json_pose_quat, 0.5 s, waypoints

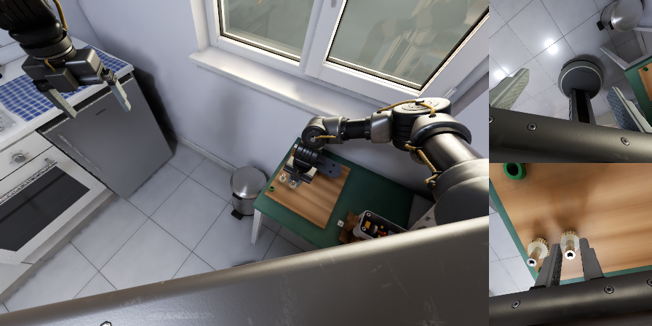R 470 -286 57, 0 0 -100, -70 -72 0, 26. L 531 252 481, 0 0 -100, 0 -100 0, 110. Base. Camera 119 -13 799, 54 -10 -84, -18 -98 0
{"right": {"position": [0.470, -0.286, 0.057], "rotation": [0.002, -0.927, 0.376, 0.001], "gripper": 0.026}, "left": {"position": [0.531, 0.252, 0.481], "rotation": [0.000, 1.000, 0.000, 0.000], "gripper": 0.110}, "base": [0.000, 0.000, 0.000]}

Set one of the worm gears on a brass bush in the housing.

{"right": {"position": [0.471, -0.287, 0.057], "gripper": 0.000}, "left": {"position": [0.531, 0.253, 0.481]}}
